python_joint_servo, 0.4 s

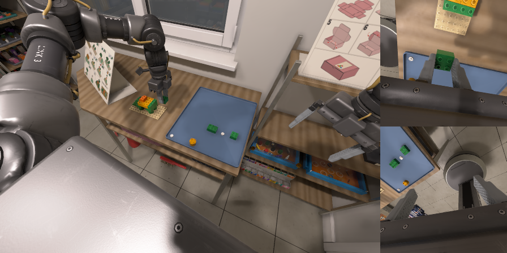R joints 134 22 -130 115 -40 31 -157, 468 -131 286, -5 21 -98, -32 -93 -18, 110. L joints 108 51 -120 96 -73 9 49, 520 423 138, 0 0 -100, 100 10 0, 30. Torso joints 716. Camera 115 38 624, 53 31 -79, 51 -86 0
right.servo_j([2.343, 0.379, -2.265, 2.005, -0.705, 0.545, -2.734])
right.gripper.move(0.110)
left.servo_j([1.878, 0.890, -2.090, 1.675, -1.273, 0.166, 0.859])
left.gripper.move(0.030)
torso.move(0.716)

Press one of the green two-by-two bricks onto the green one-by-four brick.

left.servo_j([1.879, 0.979, -2.138, 1.487, -1.277, 0.194, 0.589])
left.gripper.move(0.000)
